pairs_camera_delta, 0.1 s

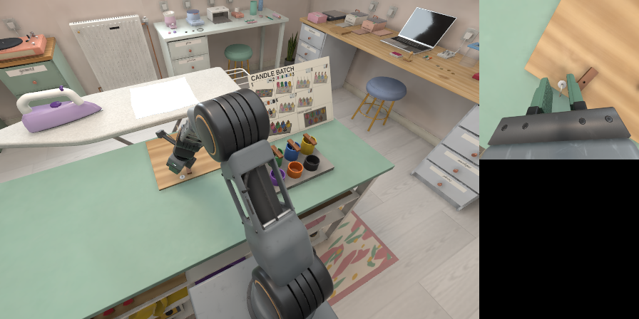R -232 24 804, -43 47 77, 37 -69 62, 28. Base. Head -26 48. Camera 687, 0 -67 -74

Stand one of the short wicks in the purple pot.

grip=-28
